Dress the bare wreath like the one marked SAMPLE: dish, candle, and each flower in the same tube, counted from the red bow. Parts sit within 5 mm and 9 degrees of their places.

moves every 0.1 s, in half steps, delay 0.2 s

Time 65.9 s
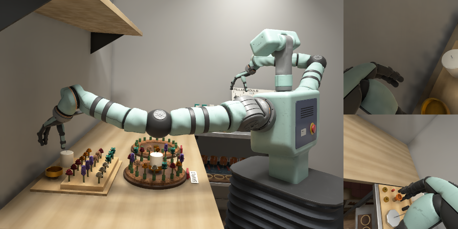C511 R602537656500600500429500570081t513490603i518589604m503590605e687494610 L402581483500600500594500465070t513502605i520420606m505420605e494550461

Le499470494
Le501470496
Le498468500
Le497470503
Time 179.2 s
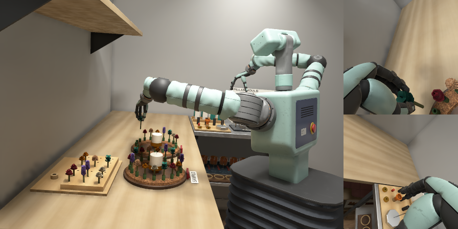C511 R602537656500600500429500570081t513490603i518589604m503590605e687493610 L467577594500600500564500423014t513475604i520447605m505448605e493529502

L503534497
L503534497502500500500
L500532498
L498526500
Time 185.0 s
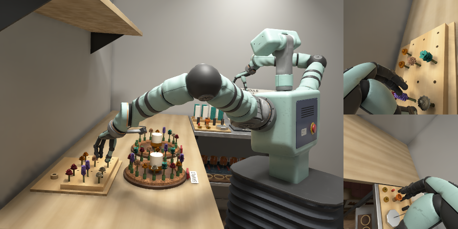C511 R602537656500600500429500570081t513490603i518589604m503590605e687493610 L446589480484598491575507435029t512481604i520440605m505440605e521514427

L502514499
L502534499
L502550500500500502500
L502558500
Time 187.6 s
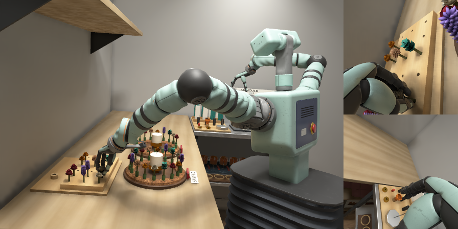C511 R602537656500600500429500570081t513490603i518589604m503590605e687493610 L446601480483598491575507435003t513469604i520454605m505453605e517516429

L508410525
L511422550
L515442576i500502499
L515468590
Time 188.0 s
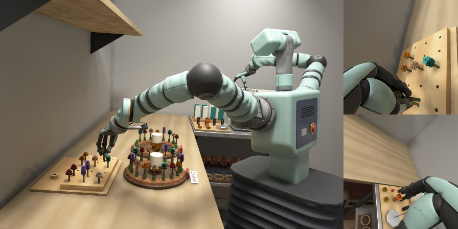C511 R602537656500600500429500570081t513490603i518589604m503590605e687493610 L447583483483598491575507435001t513468604i520454605m505453605e522512427

L517484599
L518492603
L520496604
L521498602
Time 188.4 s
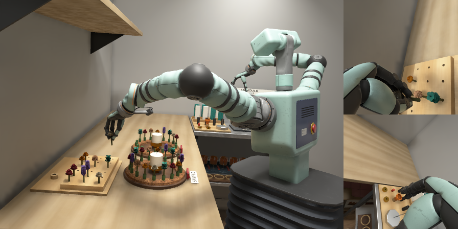C511 R602537656500600500429500570081t513490603i518589604m503590605e687493610 L450575502483598491575507435000t513468604i520456605m505454605e515515431

L521496602502500500500
L520496604e449520576
L520496604
L520496604
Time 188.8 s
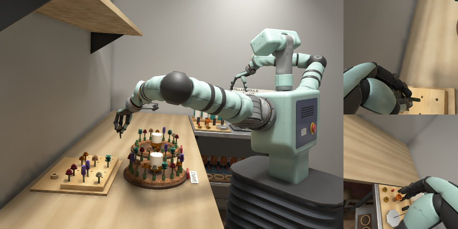C511 R602537656500600500429500570081t513490603i518589604m503590605e687493610 L454575525484598491576507435000t513468604i520456605m505454605e503521444

L521498602
L519496601
L519496599
L521498600
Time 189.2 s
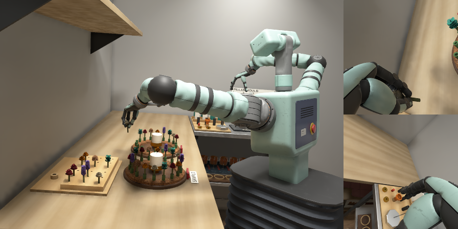C511 R602537656500600500429500570081t513490603i518589604m503590605e687494610 L458575548484598491576507435000t513468604i520456605m505454605e494525463

L519500601
L518506597
L516514586
L513520559
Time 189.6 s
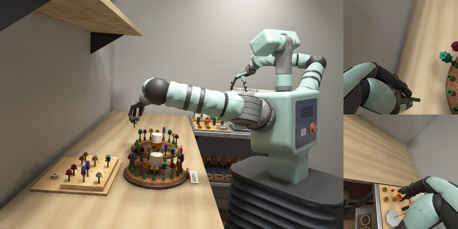C511 R602537656500600500429500570081t513490603i518589604m503590605e687494610 L462575571484598491576506435000t513468604i520456605m505454605e491528485

L507522530e506510534
L502514509
hold
hold
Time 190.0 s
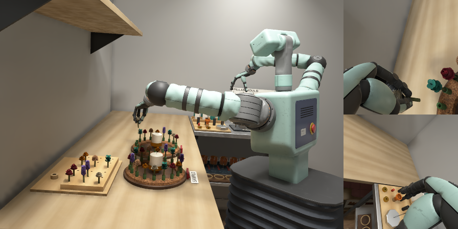C511 R602537656500600500429500570081t513490603i518589604m503590605e687494610 L465580586483598491576507435000t513468604i520456605m505454605e492531499

hold
hold
hold
hold
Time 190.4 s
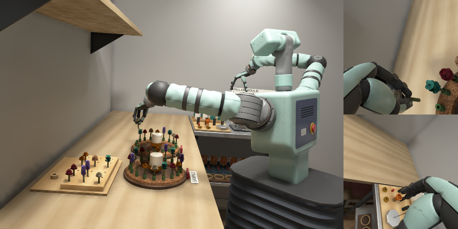C511 R602537656500600500429500570081t513490603i518589604m503590605e687494610 L465580586483598491575507435000t513468604i520456605m505454605e492531499

L501498496
hold
hold
hold
L499508496
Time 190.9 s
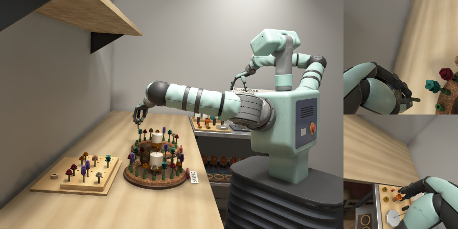C511 R602537656500600500429500570081t513490603i518589604m503590605e687494610 L465581586483598491575507435000t513468604i520456605m505454605e492531499

L499520494
L501532494
L501540494
L499540494
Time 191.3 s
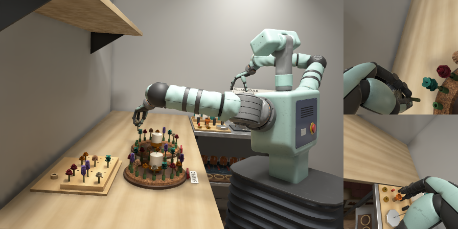C511 R602537656500600500429500570081t513490603i518589604m503590605e687494610 L465584585483598492575507435000t513468604i520456605m505454605e492533499

L499536496
L497530497
L496520499
L500512502
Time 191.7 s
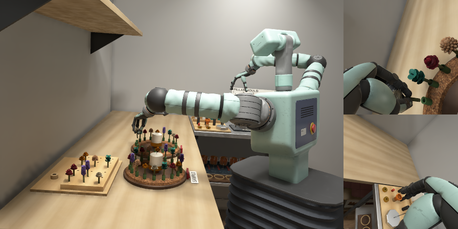C511 R602537656500600500429500570081t513490603i518589604m503590605e687494610 L464593585483598491575507435000t513468604i520456605m505454605e492537499

L503506503
L504506501
L504508499
L504510499
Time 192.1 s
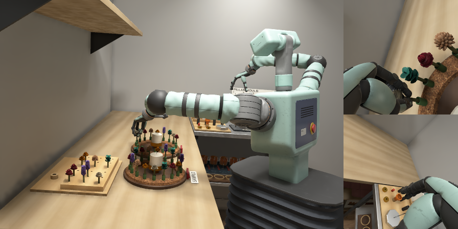C511 R602537656500600500429500570081t513490603i518589604m503590605e687494610 L464596585483598491575507435000t513468604i520456605m505454605e492540500

L502510499
L500506498
hold
hold
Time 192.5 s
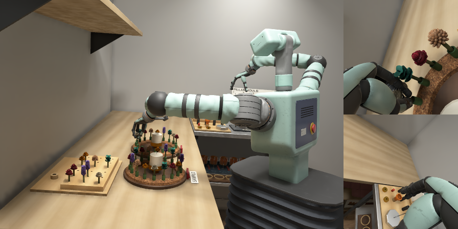C511 R602537656500600500429500570081t513490603i518589604m503590605e687494610 L465599586483598491575507435000t513468604i520456605m505454605e492541500

hold
hold
L501494496
Lt500501500i500499500m500499500
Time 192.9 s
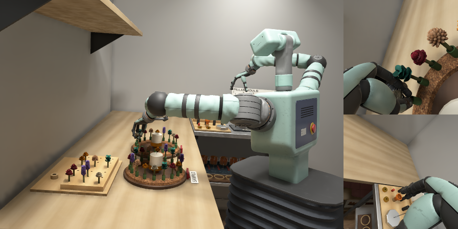C511 R602537656500600500429500570081t513490603i518589604m503590605e687494610 L465599586483598491575507435000t513468604i520456605m505454605e492542500

L502494499t500502500i500498500m500498500
L502494499t500503500i500497500m500497500
L500490498t500504500i500496500m500496500
L500478498t500510500i500489500m500491500
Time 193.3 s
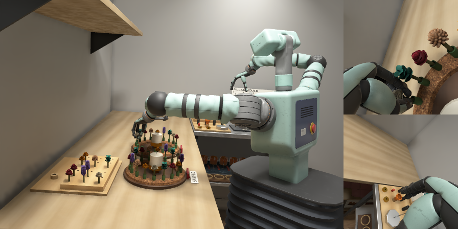C511 R602537656500600500429500570081t513490603i518589604m503590605e687494610 L465599586483598491575507435003t513469604i520455605m505452605e492541500

L500464498t500511501i500487501m500489500
L499450494
L497442487
L488450464500502500500
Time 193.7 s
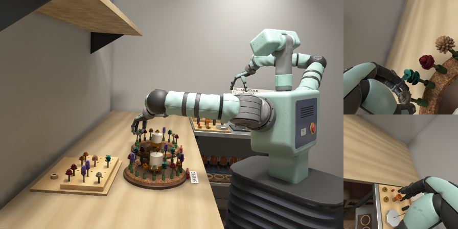C511 R602537656500600500429500570081t513490603i518589604m503590605e687494610 L465593586483598492575507435023t513478604i520443605m505442605e492539500

L478460439500504500500
L468476418500506500500e493478424
L463488405500506498500
L462494400499506498500
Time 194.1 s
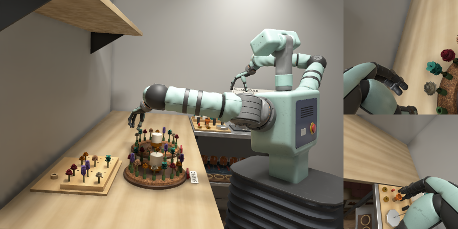C511 R603537656500600499429500570081t513490603i518589604m503590605e687494610 L461584576482598492574508433029t513481604i520440605m505440605e491534491

L462496402498508500500
L462496402500508500500
L462496402500506500500
L462498402500506500500
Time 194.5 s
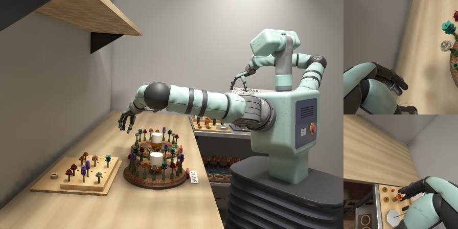C511 R602537656500600500429500570081t513490603i518589604m503590605e687494610 L452583555482598493570507429029t513481605i520440605m505440605e491530471

L462498402500506500500
L462496402498506500500
L463496405499506498500
L463498405500506498500
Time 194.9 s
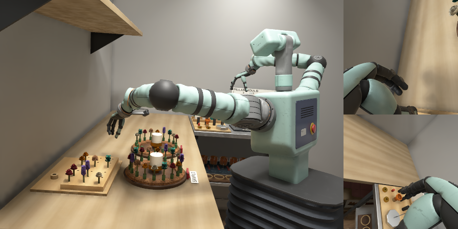C511 R602537656500600500429500570081t513490603i518589604m503590605e687494610 L443583533482598494566508425029t513481605i520440605m505440605e497527454

L462498402500506500500
L462496402500508502500
L463496405500508500500
L463498405498506500500
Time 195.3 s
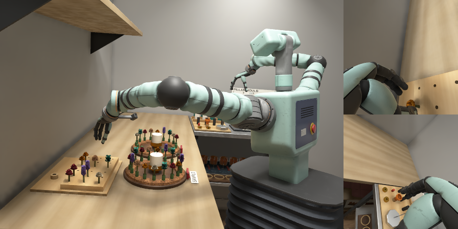C511 R602537656500600500429500570081t513490603i518589604m503590605e687494610 L434583512482598495562507422029t513481605i520440605m505440605e503524443

L463500405498506500500
L466506410500508500500
L469512416500506502500
L479520441500504502500
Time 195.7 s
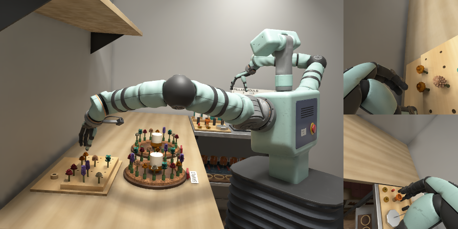C511 R602537656500600500429500570081t513490603i518589604m503590605e687494610 L426584491482598496558507419029t513481605i520440605m505440605e507522438

L491522469
L497512487
hold
L504498501
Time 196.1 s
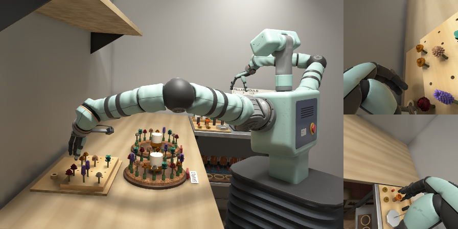C511 R602537656500600500429500570081t513490603i518589604m503590605e687494610 L421588480482598496556507418029t513481605i520440605m505440605e506524438

hold
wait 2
L504496501
L503496503
hold
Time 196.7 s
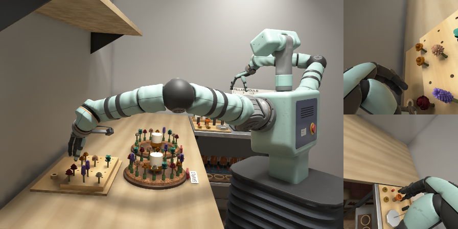C511 R602537656500600500429500570081t513490603i518589604m503590605e687494610 L421589480482598496556507418029t513481605i520440605m505440605e506525438

hold
hold
L502514499
L502534499
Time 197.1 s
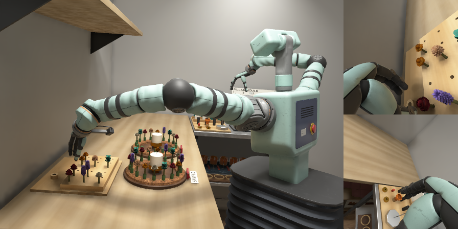C511 R602537656500600500429500570081t513490603i518589604m503590605e687494610 L421589480482598496556507418029t513481605i520440605m505440605e506525438

L502550499
L502556499e487520513
L502546499e489520510
L502528499
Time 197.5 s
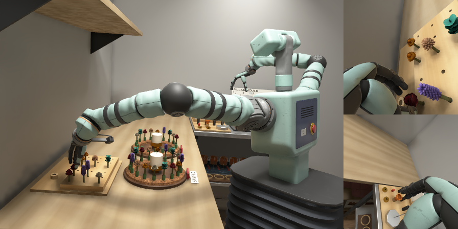C511 R602537656500600500429500570081t513490603i518589604m503590605e687494610 L422598480482598496556507418029t513481605i520440605m505440605e505528439

L504512499
hold
hold
hold
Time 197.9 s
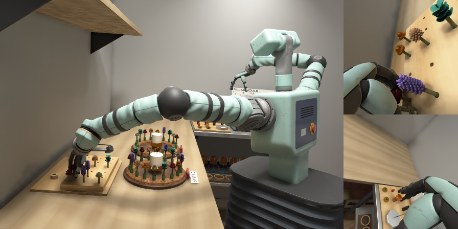C511 R602537656500600500429500570081t513490603i518589604m503590605e687494610 L422604480482598496556507418029t513481605i520440605m505440605e503531440

Lt500497500i500503500m500502500
Lt500494500i500505500m500505500
Li500506500
Lt500495500i500506500m500505500
Lt500496500i500506500m500505500
Lt500496500i500506500m500505500
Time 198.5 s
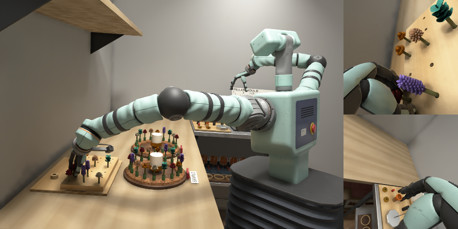C511 R602537656500600500429500570081t513490603i518589604m503590605e687494610 L422604480482598496556507418020t513477605i520445606m505443605e503531440

Lt500496500m500505500
Lt500495500m500505500
Lt500497499i500503499m500501499
Lt500497499m500501499
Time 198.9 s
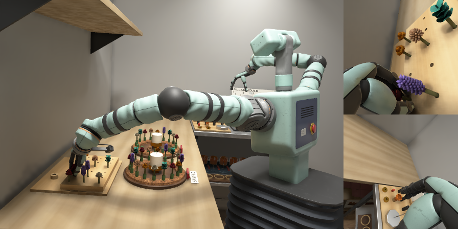C511 R602537656500600500429500570081t513490603i518589604m503590605e687494610 L422604480482598496556507418009t513472605i520451606m505449605e503531440

L502494499t500499500i500501500
L502482499t500498500m500501500
L502466500t500499500
L502444500
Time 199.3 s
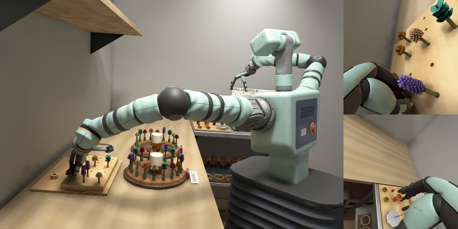C511 R602537656500600500429500570081t513490603i518589604m503590605e687494610 L422603480482598496556507418003t513469604i520454605m505452604e503530440

L502424500m500501500
L504418501
L506424508
L515438530500494500500t500499500
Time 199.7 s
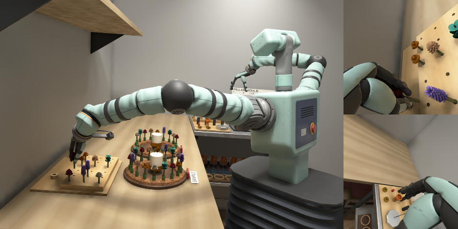C511 R602537656500600500429500570081t513490603i518589604m503590605e687494610 L422590480481598496556507418002t513468604i520454605m505452604e505526439

L527454558500488498500
L538472581500484498500
L543484595500482500500m500501500
L546490600500480500500
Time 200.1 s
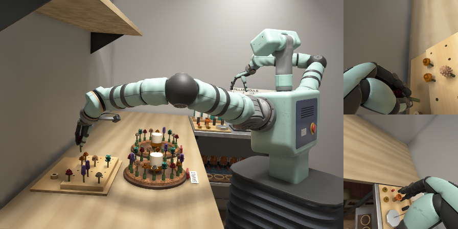C511 R602537656500600500429500570081t513490603i518589604m503590605e687494610 L426579489483598495561506421001t513467604i520454605m505453604e508521437

L546494598500480500500
L545496597502478500500i500502499
L544496599502478500500e466516547
L544496599502480500500i500501500e463514559
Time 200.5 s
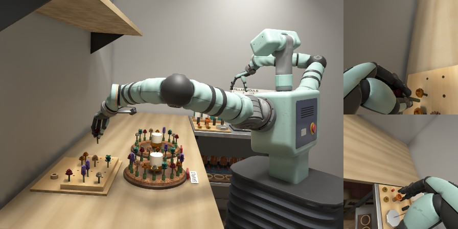C511 R602537656500600500429500570081t513490603i518589604m503590605e687494610 L436578511483598491572506431001t513467604i520454605m505453605e505522440

L546496598500480500500
L546498598500480500500
L546496598500480500500
L546496598500478500500
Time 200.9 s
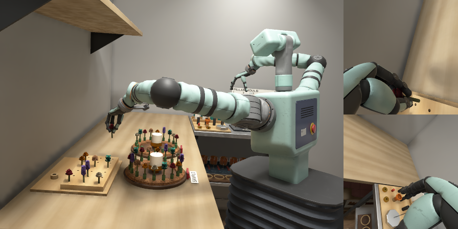C511 R602537656500600500429500570081t513490603i518589604m503590605e687494610 L445578533485598489582507443001t513467604i520455605m505453605e498525452

L545498597502478500500t500501500
L545498597502480500500
L546500598500480500500
L544506593500482500500i500499500
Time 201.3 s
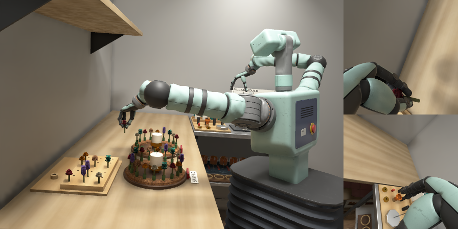C511 R602537656500600500429500570081t513490603i518589604m503590605e687494610 L455578555487598487590507458001t513468604i520455605m505453605e491529473

L540512584500484500500m500500501
L529520558500488500500
L515522530501492502500t500498500
L506514510t500499500
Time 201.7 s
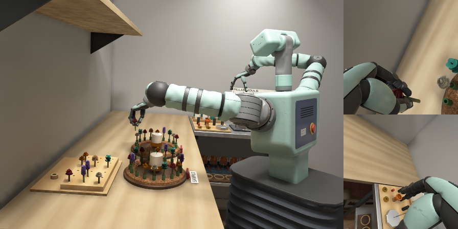C511 R602537656500600500429500570081t513490603i518589604m503590605e687494610 L464580575489598485595506470002t513468604i520454605m505453605e491532496

hold
L501498496
hold
hold
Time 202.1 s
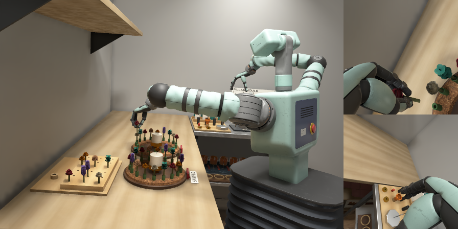C511 R602537656500600500429500570081t513490603i518589604m503590605e687494610 L465583578488598485596507473001t513467604i520454605m505453606e493534502

hold
L499496496
L499496494
hold
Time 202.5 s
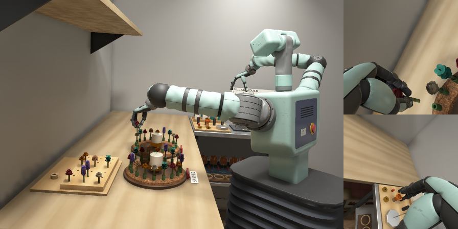C511 R602537656500600500429500570081t513490603i518589604m503590605e687494610 L465583578488598485596507472001t513467604i520454605m505453606e492534502

hold
L500498498
Lt499501500
L500502498
L503508497
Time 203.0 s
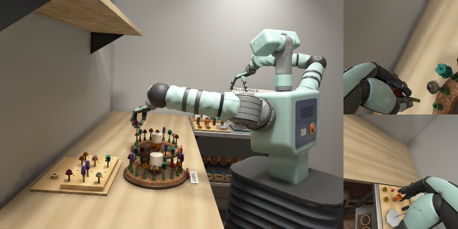C511 R602537656500600500429500570081t513490603i518589604m503590605e687494610 L465583577488598485596507472001t513467604i520454605m505453606e492534502

L503518497
L503530497
L501534496
L500532498e502512507
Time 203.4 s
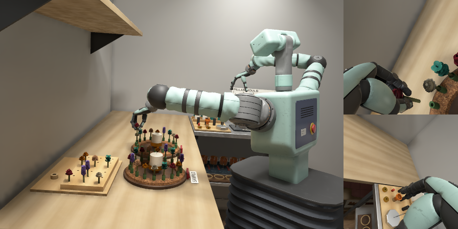C511 R602537656500600500429500570081t513490603i518589604m503590605e687494610 L465587577488598485596507472002t512468604i520454605m505453606e492535502

L499528498
L495524495
L495520495
L500516498
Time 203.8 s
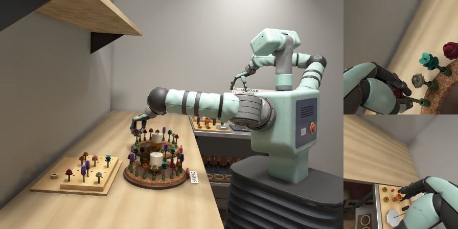C511 R602537656500600500429500570081t513490603i518589604m503590605e687493610 L465594577489598485596507472002t512468604i520454605m505453606e493538502

L504514499
L504512499
L504508499
L502502499
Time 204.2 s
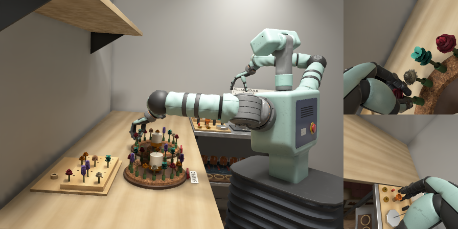C511 R602537656500600500429500570081t513490603i518589604m503590605e687493610 L465598577488598485596507472002t512468604i520454605m505453606e493540503

hold
hold
Li500499500
Lt500503500i500496500m500496500
L500494498t500509500i500491500m500491500
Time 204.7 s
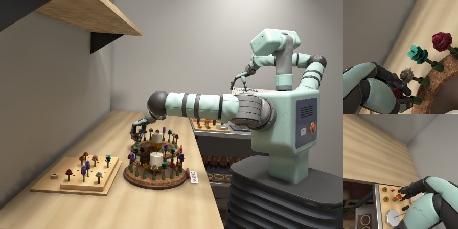C511 R602537656500600500429500570081t513490603i518589604m503590605e687493610 L465599577488598485596507472002t512468604i520454605m505453606e493541503

Lt500512500i500488500m500488500
L501494496t500510500i500490500m500490500
L501490496
L500478498
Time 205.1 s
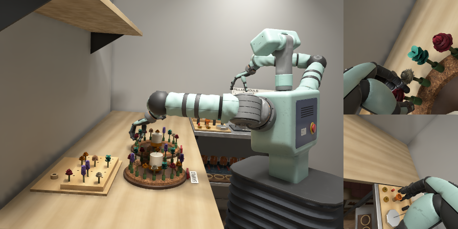C511 R602537656500600500429500570081t513490603i518589604m503590605e687493610 L465599577488598485596507472017t512475604i520446605m505446605e493541503

L500464498
L500450492
L496442481
L488448456500498498500
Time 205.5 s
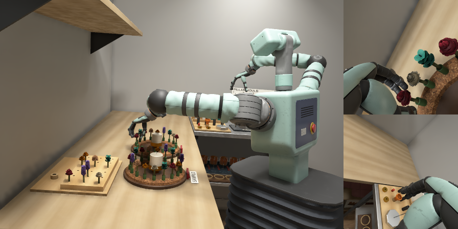C511 R602537656500600500429500570081t513490603i518589604m503590605e687493610 L465595577488598486596507472028t512481604i520440605m505440605e493539502

L478460429503498497500
L472474411505498497500
L468488402503496497500
L469494400503496495500
